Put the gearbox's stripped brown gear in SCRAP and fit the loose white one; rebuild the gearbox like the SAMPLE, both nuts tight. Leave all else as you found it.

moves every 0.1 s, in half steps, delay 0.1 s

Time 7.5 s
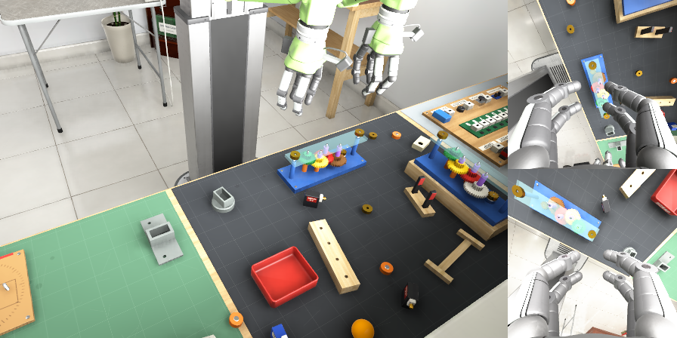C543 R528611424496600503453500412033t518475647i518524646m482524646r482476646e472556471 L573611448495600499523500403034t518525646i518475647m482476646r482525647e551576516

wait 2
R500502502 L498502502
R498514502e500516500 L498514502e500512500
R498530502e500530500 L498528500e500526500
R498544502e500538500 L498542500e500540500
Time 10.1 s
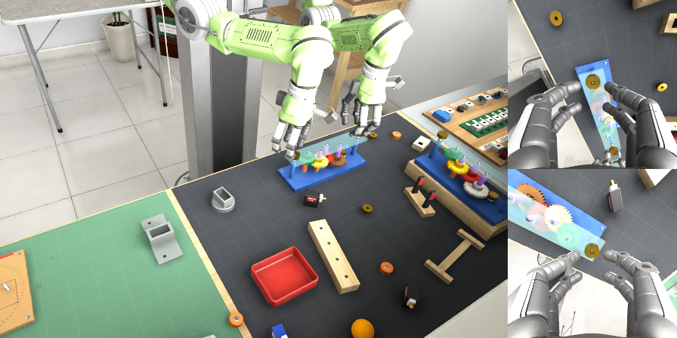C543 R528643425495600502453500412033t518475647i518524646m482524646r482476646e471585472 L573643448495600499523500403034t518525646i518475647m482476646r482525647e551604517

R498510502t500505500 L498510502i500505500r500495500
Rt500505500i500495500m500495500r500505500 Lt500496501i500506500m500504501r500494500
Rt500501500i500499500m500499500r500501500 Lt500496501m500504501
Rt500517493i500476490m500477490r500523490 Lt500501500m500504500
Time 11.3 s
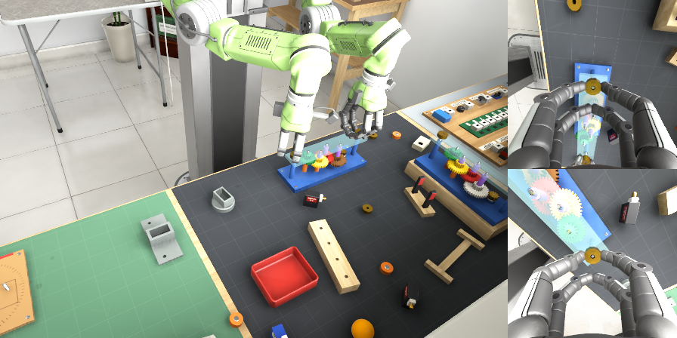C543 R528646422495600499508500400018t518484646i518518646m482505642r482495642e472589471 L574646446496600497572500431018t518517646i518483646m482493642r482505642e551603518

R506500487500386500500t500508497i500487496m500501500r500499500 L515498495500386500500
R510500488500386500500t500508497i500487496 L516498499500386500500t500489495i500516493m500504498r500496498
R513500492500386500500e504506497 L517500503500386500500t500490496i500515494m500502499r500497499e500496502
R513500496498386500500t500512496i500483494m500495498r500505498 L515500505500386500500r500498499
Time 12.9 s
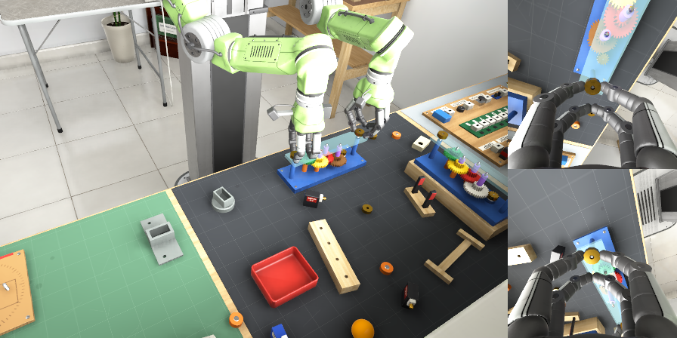C543 R536646424505600501475500597019t519482647i518517646m482506643r482494643e474599470 L580646453502600504417500556019t519517646i518483646m482493642r482505642e550591521

R486500515500386500500i500493498m500503501r500497501e500502500 L482500503500386500500t500488495i500519492e498486502
R484500513500386500500t500503499i500496499m500499500r500501500 L482500499500386500500t500494498i500509497m500503499r500497499e498488500
R483500509500388500500t500501500i500499500m500497499r500503499 L483498497500388500500t500499500i500500501m500499500r500501500e500484500
R487500506500416500500t500499500i500501500m500499499r500501499 L487498496500416500500t500501500i500499500
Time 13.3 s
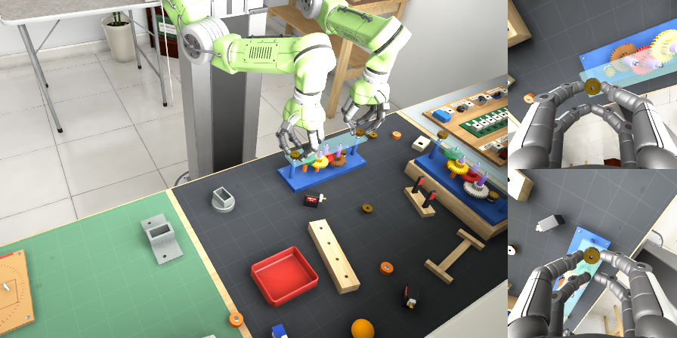C543 R534646427502600504406500535020t519481647i518518646m482509644r482491644e473601471 L576646453498600504407500464020t518518646i518482646m482493642r482505642e549587522

R492498501500462500500t500499500i500502500 L494498499500462500500t500501500i500498500m500498500r500502500
R502498500500522500500t500498500i500502500m500503500r500497500 L502498502500522500500t500502499i500498499m500498500r500502500
R510498498500576500500t500498499i500504500m500504500r500496500 L509496507498576500500t500503499i500497499m500497500r500503500
R513498496500608500500t500495499i500505500m500511502r500489502 L513496506498608500500t500505500i500496500m500491502r500511502
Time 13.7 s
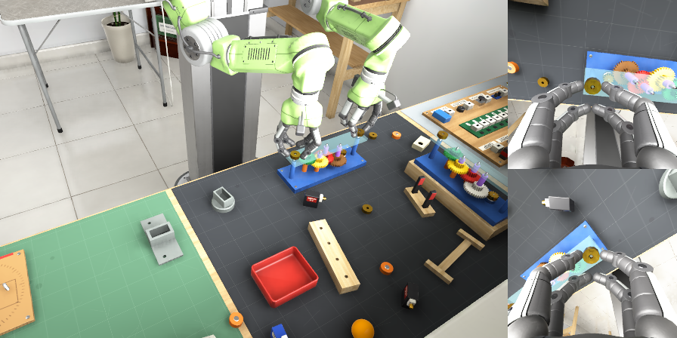C543 R533646427501600505401500516024t519479647i518519646m482509643r482491643e473601471 L575646453497600504415500447024t518520646i518480647m482491643r482507642e549586522

R513496492500616500500t499497500i500503500m500511503r500489503 L515498504500616500500t500503501m500489503r500513503
R510498488500616500500i500502500m500510503r500490503e502490498 L516500499500616500500m500490503r500512503e503524493
R508498486500618498500t500501500m500506502 L515500495500616500500m500493502r500508502
R505498485500618498500r500496501 L513500494500618498500
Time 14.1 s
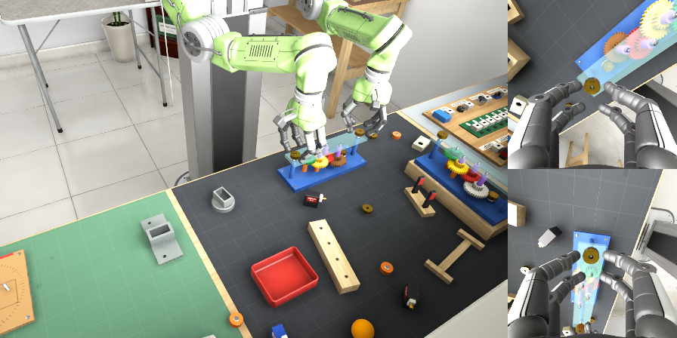C543 R536646425504600503445500584032t518475647i518523647m482520646r482480646e474598470 L579646453501600504404499527031t518524647i518477647m482481645r482519645e549590522

R501498484500616500500m500502500 L510498490500618498500
R496500487500616500500 L508498488500616500500
R494498487500616500500m500501500 L505498485500616500500
R490498488498616500500 L501498484500618500500m500499501r500501501
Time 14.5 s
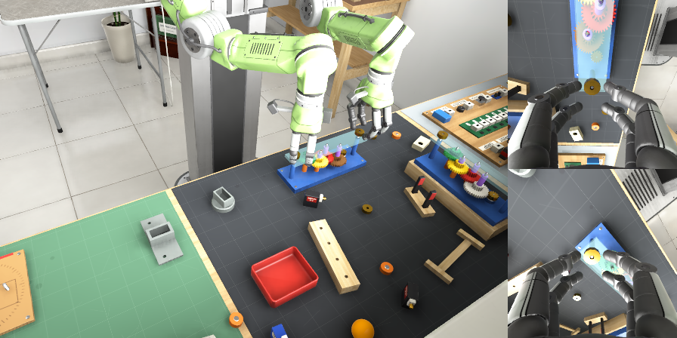C543 R536646421505600499530500595032t519476646i518524647m482523646r482476647e474595470 L581646451504600502459500591032t518524647i518476647m482477646r482523646e550594520

R486500488498616500500 L497498484500618500500
R484500493500616498500 L493498485498616500500
R483498495500618498500 L490500488498616500500
R482498499500618500500 L488498490498616498500
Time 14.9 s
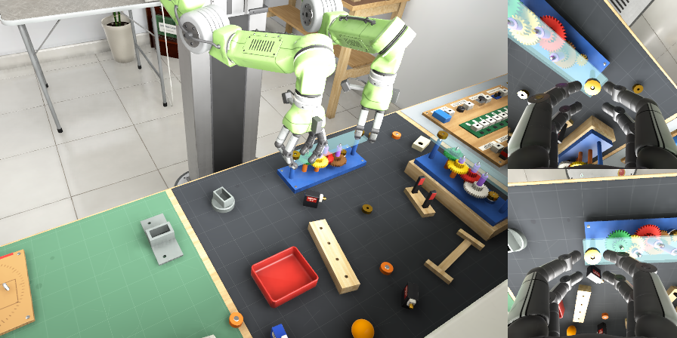C543 R534646419502600495592500539032t519476646i518524647m482524646r482476647e473592470 L581646447503600498544500590032t518524647i518476647m482476647r482524647e551597519

R482498503500616500500 L486498492500616498500
R485498507500616500500 L485498495500618500500
R486500511500616500500 L483500497500616500500
R486500513500616500500 L482500501500616500500
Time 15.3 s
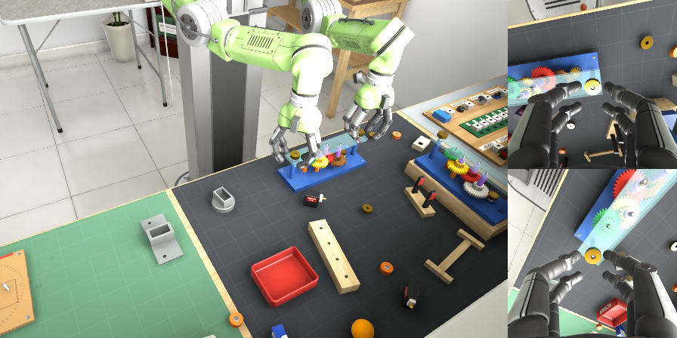C543 R530646419497600495589500454032t519476646i518524647m482524646r482476647e472588471 L578646445501600495597500523032t518524647i518476647m482476647r482524647e551599518

R488498514500618500500 L481500507500618500500
R493500517500616500500 L483498509498616500500
R497500519498616500500 L486500511498616500500
R499502518498618500500 L490502514500616500500
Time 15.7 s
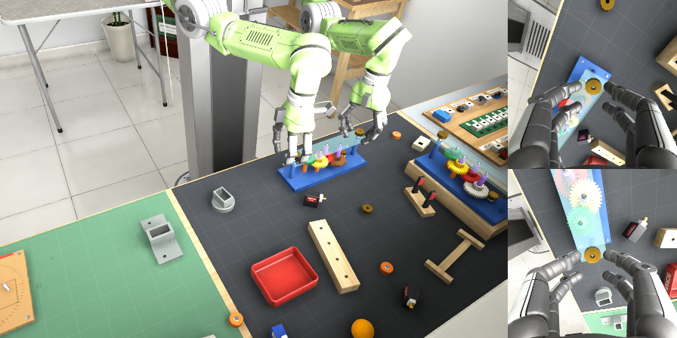C543 R528646422495600499522500402032t519476646i518524647m482524646r482476647e472583471 L575646446497600496580500441032t518524647i518476647m482476647r482524647e550602518

R503502518500616498500r500501500 L493502517500616500500t500499500i500501500m500502500r500499500
R507502515500616498500t500505500i500495500m500495500r500505500 L495500517500616500500t500494500i500505500m500506500r500494500
R511500514500616500500 L499500518500616498500
R508500511500586500500t500504500i500495500m500495500r500505500e504486497 L500500514500586500500t500494500i500505500m500506500r500494500e502522498
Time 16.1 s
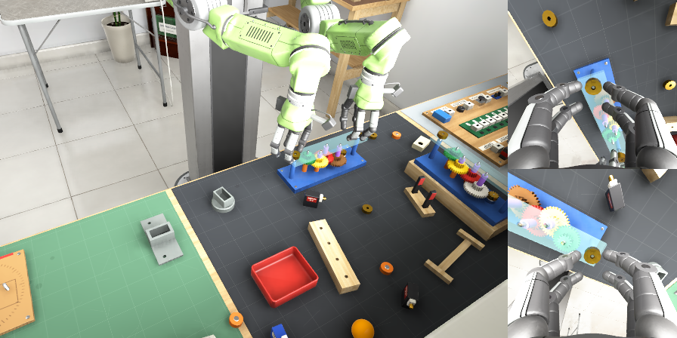C543 R529646425496600503439500421030t519477646i518523646m482523647r482477647e471578472 L573646449495600500506500400029t518522647i518478647m482478647r482523647e550604519

R503500504500540500500t500504500i500495500m500495500r500504500 L499500506500538500500t500498499i500501499m500502499r500498499e501518496
Rt500517493i500476489m500476489r500524489 Lt500491496i500511496m500512495r500488495
Rt500530484i500459475m500460475r500540475 L498500502500500500500t500484493i500522490m500521490r500479490
Rt500533481i500456470m500462473r500539472 Lt500478490i500531485m500528486r500472486
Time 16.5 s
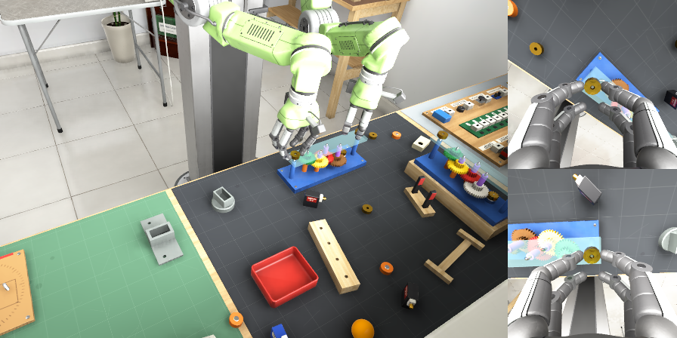C543 R530646426497600504413500451019t519482646i518517646m482506642r482493642e471577472 L573646450495600501467500406021t518518646i518482646m482488644r482512644e550607519

Rt500527485i500462477m500476485r500525484 Lt500476488i500533482m500523487r500477487
R497500496500468500500t500524488i500466481m500480489r500521488e500526500 L499498496500470500500t500475489i500532484m500520489r500480489
R492498491500422500500t500523489i500467482m500481489r500520489e498540500 L500498488500422500500t500477489i500530485m500518490r500482490
R490498488500392500500t500522490i500468483m500482490r500519490e500532500 L502498486500392500500t500478490i500529486m500517491r500483491
